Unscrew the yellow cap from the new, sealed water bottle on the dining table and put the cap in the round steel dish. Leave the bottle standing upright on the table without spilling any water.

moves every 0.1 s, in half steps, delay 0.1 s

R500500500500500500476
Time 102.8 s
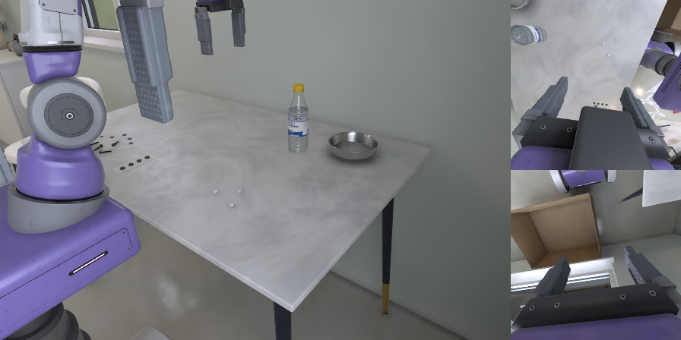C529 R472521303500600500565500576094e398474311 L480537463500600500435500424094e427466412

R503502504500504500500 L503504504502498498500
R505506509500510500500 L505512507503494494500
R509510521500518500500 L510524515504486487500
R514516530500528500500 L517536524507478481500
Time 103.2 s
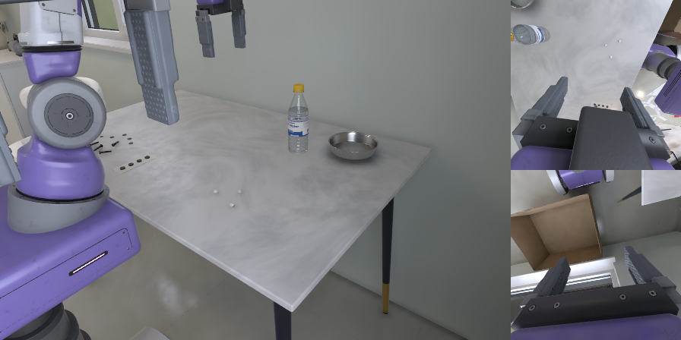C529 R472522305500600500569500572087e398475311 L481539464504600502438504422094e427466412

R520522544500542500500 L527552535510470470500
R526530557500554500500 L534566544511462460500
R532536568500564500500 L539574549510458452500
R537540576500572500500 L542576553507458449500
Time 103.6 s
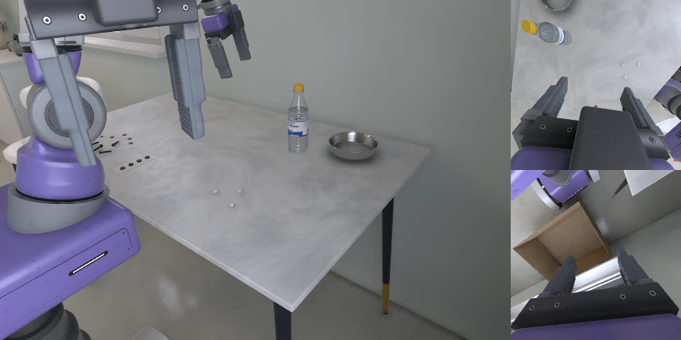C529 R477528315500600500590500544070e402475316 L487551473527596512462522410094e427466412

R533534566500564500500 L533564546504464455500
R523524547500546500500 L521544534502474467500
R514516532500534498500 L513528522501482476500
R514516526500528498500 L513526518501486480500
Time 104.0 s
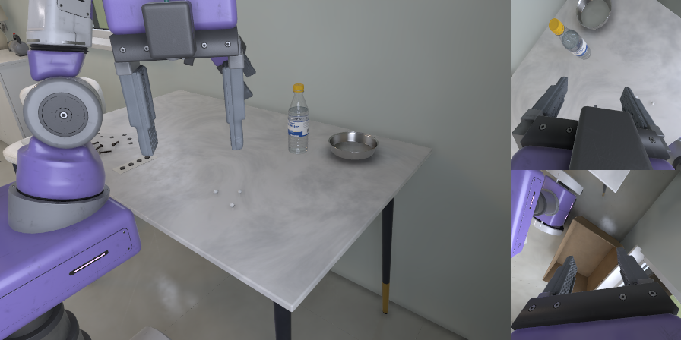C529 R483534328500600500600500503070e408479325 L494563481549584523493531405094e430468418

R514516530500528500500 L513530518499486480500
R516516532500528500500 L515530520499486480500
R516518532500532500500 L517530522499484476500
R517520536502536500500 L519532524496482470500e584532509
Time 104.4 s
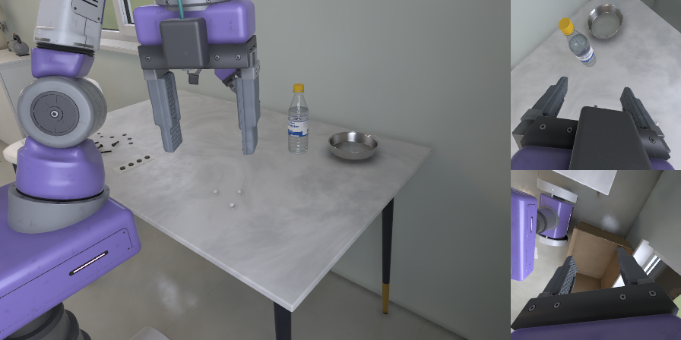C529 R486538335500600499598500481070e411481329 L496570485558576529508530405094e437471422

R520522540500538500500 L518534530498482470500
R520522542500540500500 L522534531498484468500
R523526549500548500500 L524544539494480458500
R526528559500554500500 L528556545491478449500
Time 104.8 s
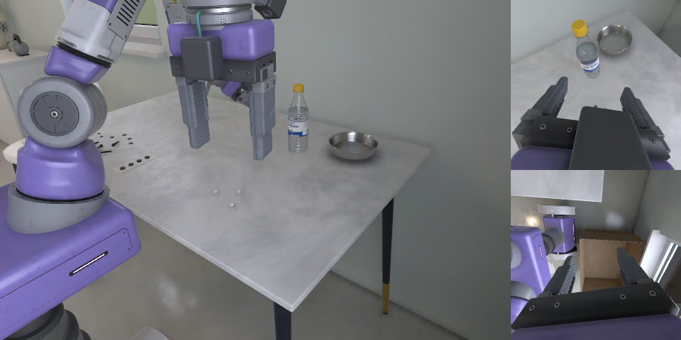C529 R491543344500600500588500452070e416485335 L501578492571561535527523406094e457480425

R526528555500550500500 L526556541489480451500
R520522544500540500500 L521546534490486459500
R512514527500528498500 L513528520492490471500
R508510515500518498500 L508516511496494482500
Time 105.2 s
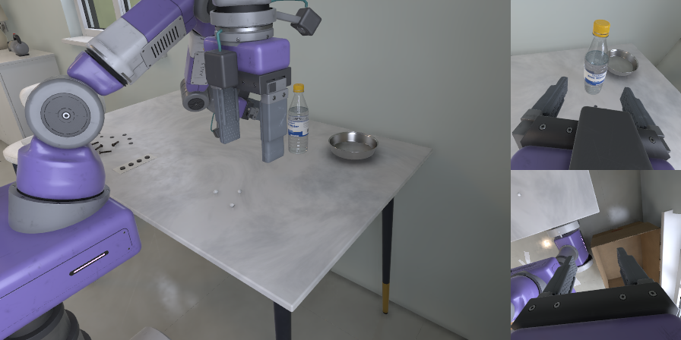C529 R496548355500600500566500425070e421492343 L506589500582538542544504410094e474503436

R505504509500510500500 L505508505499498490500
hold
hold
hold
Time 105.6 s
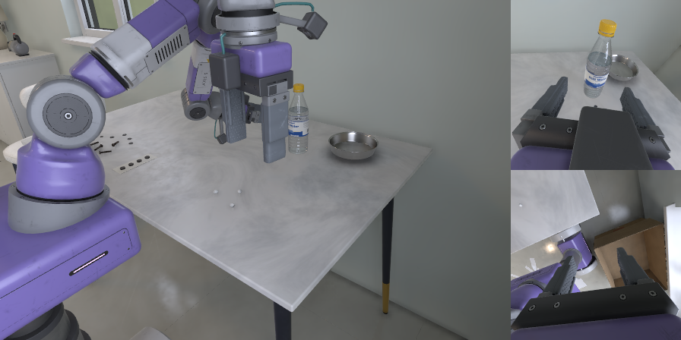C529 R496549357500600500561500421070e423494345 L506591501584534543545500411094e475509439

hold
L508502503498500500494
L517506508
L530512512
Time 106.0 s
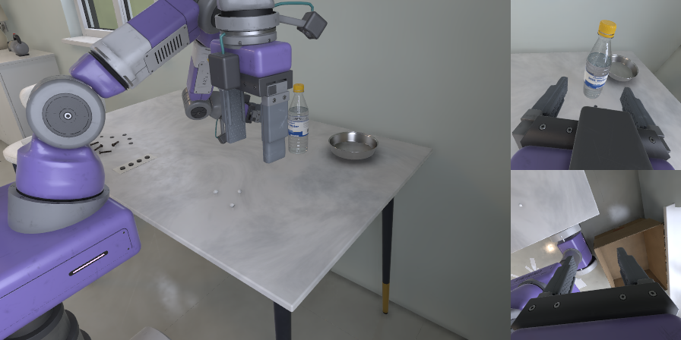C529 R496549357500600500561500421070e423494345 L508591502584534543545500411094e475509439

L543518518
L556522527
L565526530
L567528531
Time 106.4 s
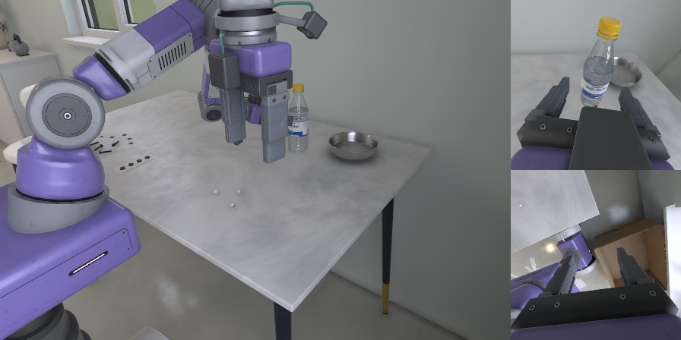C529 R496549356500600500561500421070e423494345 L518595507584534542545499411088e478514439

L567526531
L558522528502500502497
L547518522
L532514516
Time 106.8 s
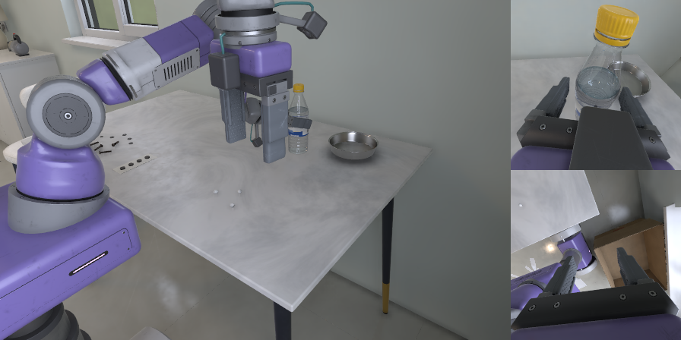C529 R496549357500600500561500421070e423494345 L532600513584534542545500411086e482523439

L519508509
L509504505
hold
L500500500
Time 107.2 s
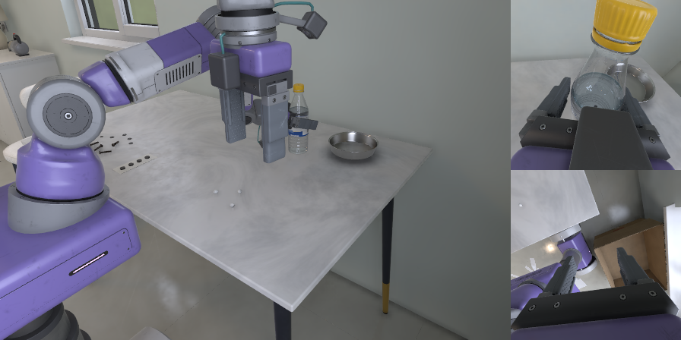C529 R496549356500600500561500421070e423494345 L536602515584534543545500411085e482527440

hold
L500500500500500500494
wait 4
L500500500500500500494
hold
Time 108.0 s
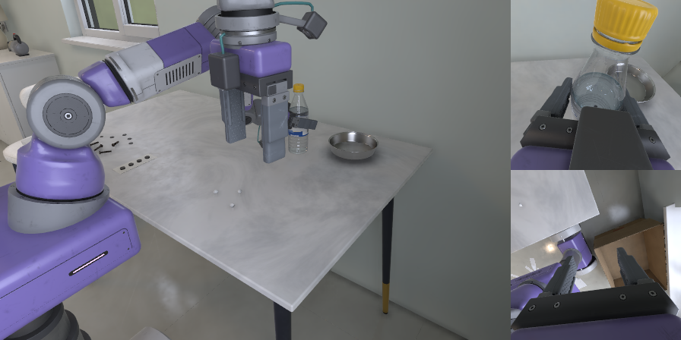C529 R496549357500600500561500421070e423494345 L536602515584534543545500411079e482527440

L500500500500500500494
hold
L500500498500500500494
hold
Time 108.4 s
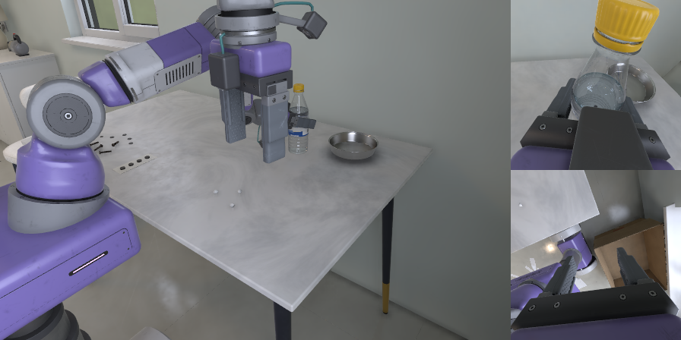C529 R496549357500600500561500421070e423494345 L536602515584534543545500411067e482527440

L500500498500500500494
hold
L502500500498500500494
hold
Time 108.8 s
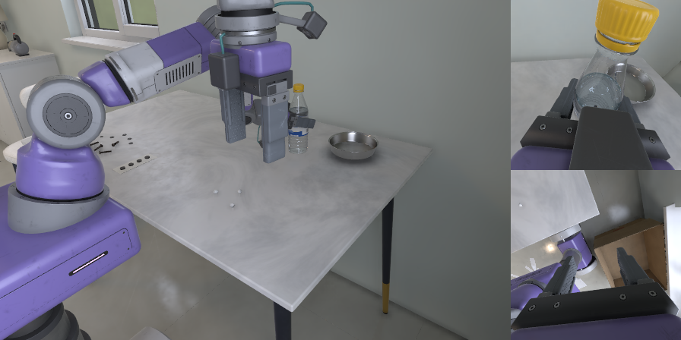C529 R496549357500600500561500421070e423494345 L536602515584534543545501411061e482526440

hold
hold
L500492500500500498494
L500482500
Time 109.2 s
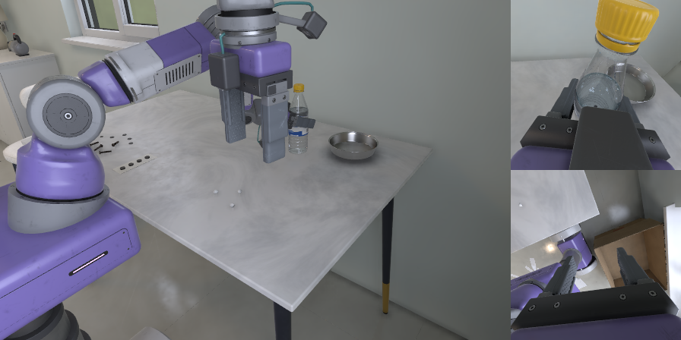C529 R496549357500600500561500421070e423494345 L536602515584534543545500411060e482526440

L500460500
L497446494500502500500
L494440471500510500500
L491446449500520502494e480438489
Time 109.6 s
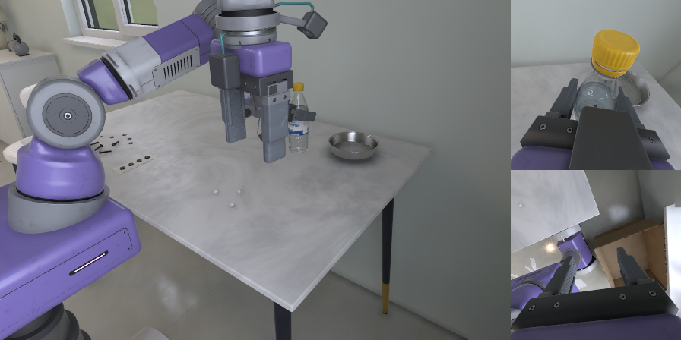C529 R496549357500600500561500421070e423494345 L536595514584534542545500411063e481521439

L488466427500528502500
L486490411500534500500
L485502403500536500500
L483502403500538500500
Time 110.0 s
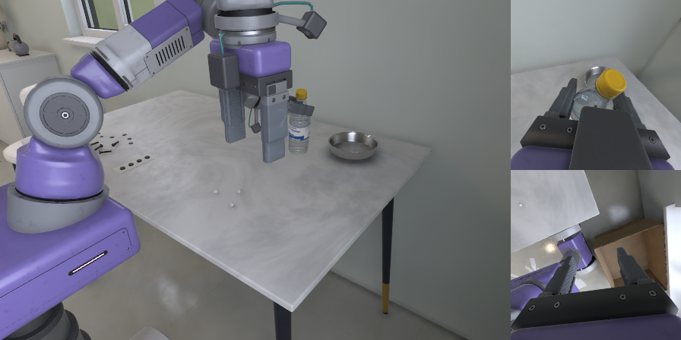C529 R496549356500600500561500421070e423494345 L533587499591534525527500404064e478510436

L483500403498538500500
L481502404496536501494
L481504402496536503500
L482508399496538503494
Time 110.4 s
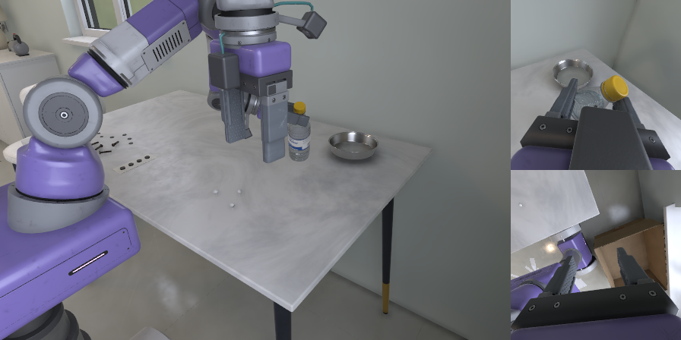C529 R496549356500600500561500421070e423494345 L529586479594533501500502400062e477506434

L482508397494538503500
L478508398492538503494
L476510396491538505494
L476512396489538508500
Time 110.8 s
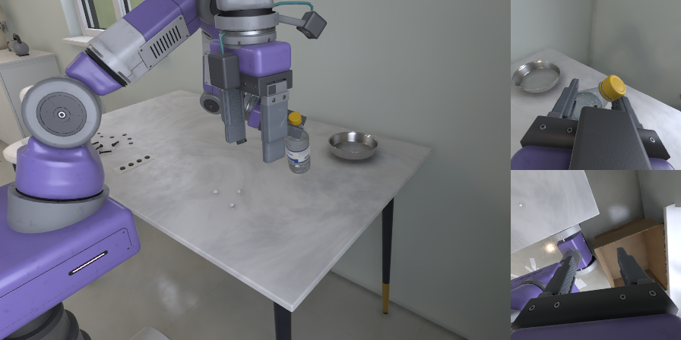C529 R496549356500600500561500421070e423494345 L525586458591533476473506404058e477504432

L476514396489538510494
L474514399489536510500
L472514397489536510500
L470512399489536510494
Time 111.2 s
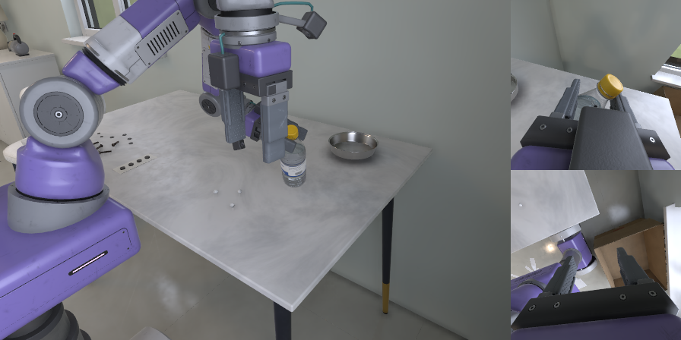C529 R496549356500600500561500421070e423494345 L521586437581534452447506415054e477501428

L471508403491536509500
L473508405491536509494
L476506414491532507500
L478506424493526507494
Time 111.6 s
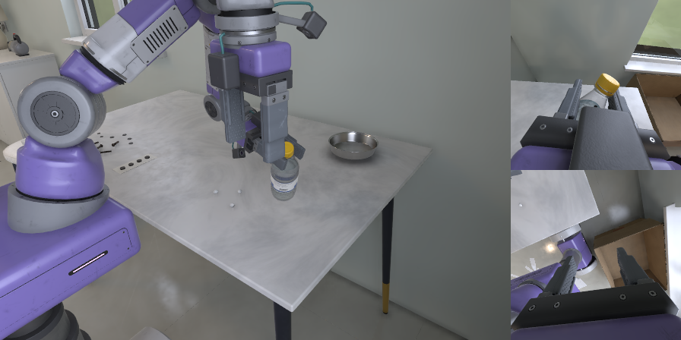C529 R496549357500600500561500421070e423494345 L515586416564535432426505433047e478499423

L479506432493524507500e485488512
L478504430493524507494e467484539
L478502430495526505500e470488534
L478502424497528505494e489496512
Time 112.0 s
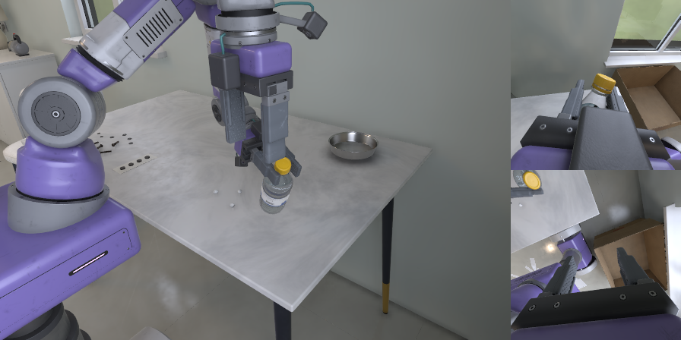C529 R496549356500600500561500421070e423494345 L511587401548535420414503449041e475496425

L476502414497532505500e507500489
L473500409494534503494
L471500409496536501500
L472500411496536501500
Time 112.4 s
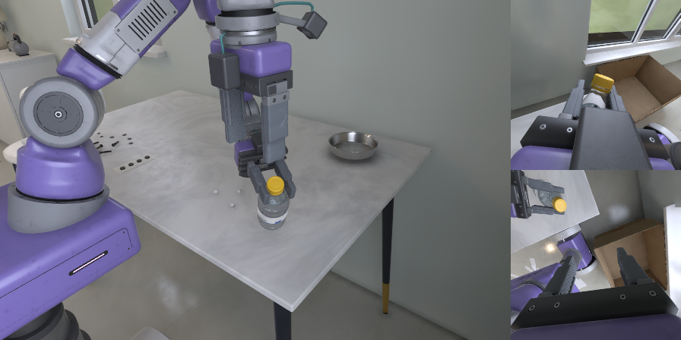C529 R496549356500600500561500421070e423494345 L506587383527535410404501471039e474494424

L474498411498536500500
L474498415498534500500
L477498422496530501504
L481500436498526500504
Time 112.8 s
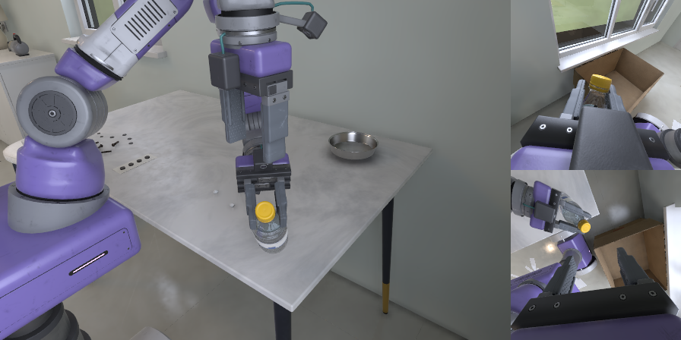C529 R496549356500600500561500421070e423494345 L499587363501535406400500499037e478495417

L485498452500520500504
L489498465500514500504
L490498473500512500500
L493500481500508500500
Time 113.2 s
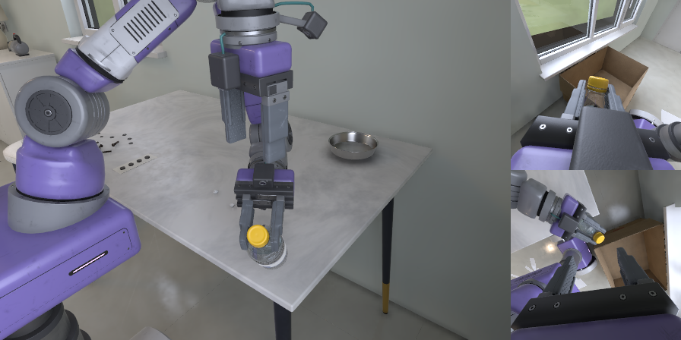C529 R496549356500600500561500421070e423494345 L496587352486534407401500515035e481496411

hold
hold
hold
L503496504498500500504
